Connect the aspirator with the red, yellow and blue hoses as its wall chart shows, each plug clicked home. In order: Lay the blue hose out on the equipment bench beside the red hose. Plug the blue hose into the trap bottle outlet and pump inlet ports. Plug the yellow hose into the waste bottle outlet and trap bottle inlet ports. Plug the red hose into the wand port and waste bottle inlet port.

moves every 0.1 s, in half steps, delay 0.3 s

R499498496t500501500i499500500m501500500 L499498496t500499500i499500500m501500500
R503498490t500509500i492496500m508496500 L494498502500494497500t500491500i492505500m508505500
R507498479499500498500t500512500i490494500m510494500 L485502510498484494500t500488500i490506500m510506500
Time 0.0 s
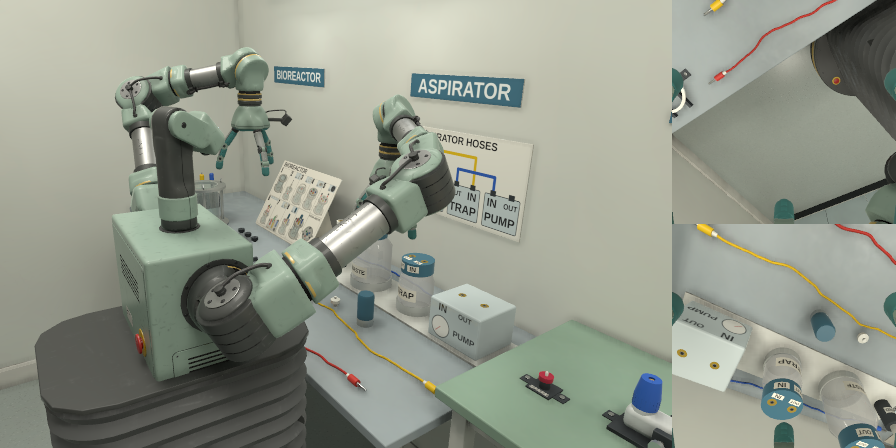C519 R533594516500600500446500584142t500418647i571541647m429541647e537553448 L449572562500600500554500416142t500582647i571459647m429459647e381532560

R516500459496500498500t500511500i491494500m509494500 L471508525496466488500t500489500i490506500m510506500
R527502438493500498500t500508499i491495499m509495499 L455518540492448481500t500492500i491505500m509505500
R539508413490498497500t500506500i491495500m509495500 L443528560489428473500t500494500i490506500m510505500
R550510395489498499500t500505500i491495500m509495500 L434540575484410467500t500495500i490505500m510505500e409628549
R556514380488498497500t500506500i490494500m510494500 L436550583480400465500t500495500i491505500m509506500e415652554
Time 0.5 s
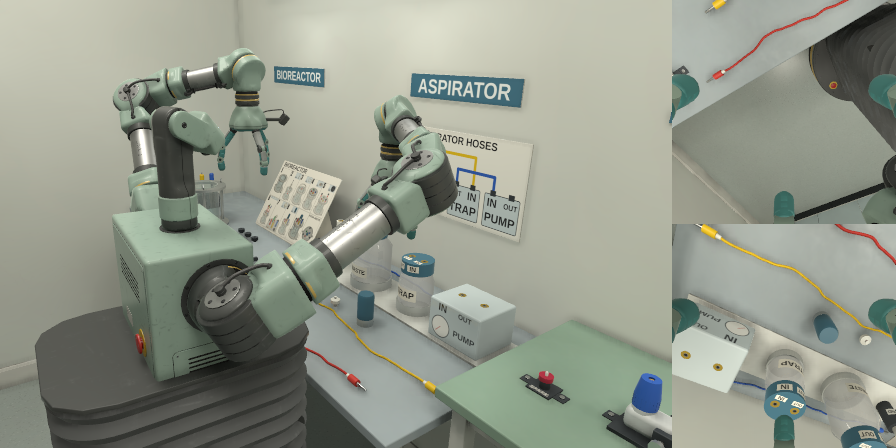C519 R535594513501600499446501584122t500431647i560534647m440534647e539553444 L446573564504600499563496422122t500569647i560466647m440466647e375537562

R559516375486498498500t500507500i490494500m510494500 L442558584478394466500t500493500i490506500m509506500e432664553
R558518373486498498500t500508500i490494500m510494500 L455560581477394470500t500492500i490506500m510506500e457660549
R556520377486498498500t500508500i490494500m510494500 L465556578476398476500t500492500i490506500m510506500e480654546
R551518384489500499500t500508500i490494500m510494500 L476550573478406479500t500492500i490506500m510506500e512650551
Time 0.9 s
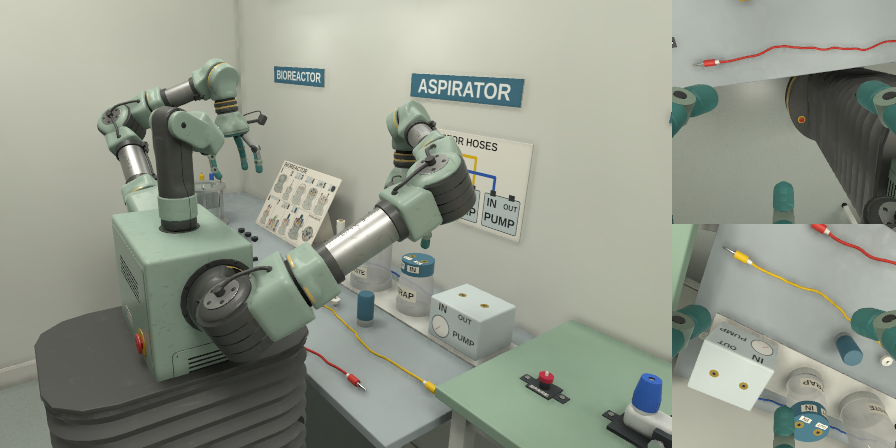C519 R543596496502600493446507584099t500439647i548528647m452528647e544553429 L437579577524597496590476462100t500562647i548472647m452472647e361560570

R544516397492500499500t500508500i490494500m510494500 L482542565480416485500t500492500i490506500m511506500e542640553
R538516409493500498500t500508500i489494500m511494500 L489534557483424488500t500492500i489506500m511506500e556620552
R536514413493500498500t500511500i489494500m511494500e504506456 L492530555481426489500t500489500i489506500m511506500e550592534
R540516402495500497500t500512500i489494500m511494500e501510423 L494532561479416489500t500488500i495503500m505503500e528566516
